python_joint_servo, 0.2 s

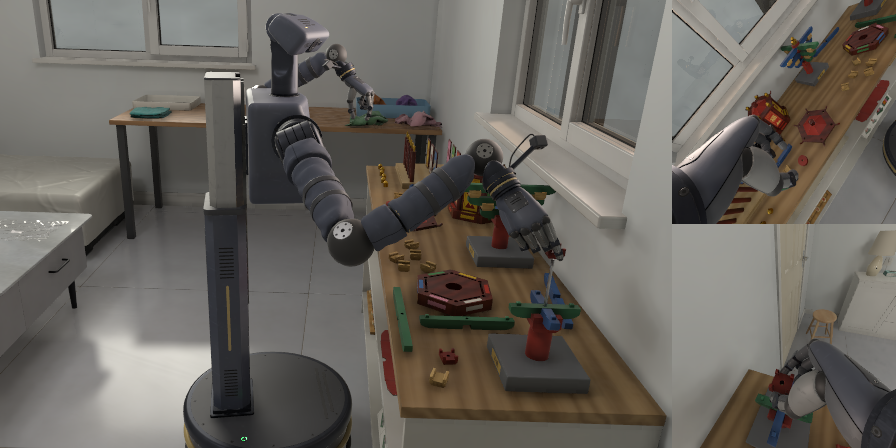R joints 22 65 9 100 23 -97 100, 510 -640 268, 58 -10 -81, -16 -99 0, 16, tips 16 24 124, 15 68 125, 7 44 66, -10 42 59, -21 41 53. L joints 101 104 -66 121 115 -84 -11, 339 399 331, 0 0 -100, -83 56 0, 21, tips 15 -22 124, 15 -72 125, 7 -44 74, -10 -40 66, -22 -39 59. Torso joints 619. Base. Camera -74 -1596 694, 16 92 -35, 99 -16 3
right.servo_j([0.388, 1.126, 0.156, 1.739, 0.398, -1.689, 1.751])
right.gripper.move(0.016)
right.move_thumb(0.016, 0.024, 0.124)
right.move_index(0.015, 0.068, 0.125)
right.move_middle(0.007, 0.044, 0.066)
right.move_ring(-0.010, 0.042, 0.059)
right.move_little(-0.021, 0.041, 0.053)
left.servo_j([1.762, 1.813, -1.161, 2.118, 2.002, -1.467, -0.186])
left.gripper.move(0.021)
left.move_thumb(0.015, -0.022, 0.124)
left.move_index(0.015, -0.072, 0.125)
left.move_middle(0.007, -0.044, 0.074)
left.move_ring(-0.010, -0.040, 0.066)
left.move_little(-0.022, -0.039, 0.059)
torso.move(0.619)
base.move(0.000, 0.000, 0.000)

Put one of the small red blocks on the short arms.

right.servo_j([0.372, 1.118, 0.162, 1.740, 0.391, -1.679, 1.755])
right.gripper.move(0.002)
right.move_thumb(0.016, 0.029, 0.123)
right.move_index(0.016, 0.063, 0.124)
right.move_little(-0.022, 0.041, 0.053)
left.gripper.move(0.020)
left.move_thumb(0.015, -0.021, 0.124)
left.move_middle(0.007, -0.043, 0.073)
left.move_little(-0.021, -0.039, 0.059)
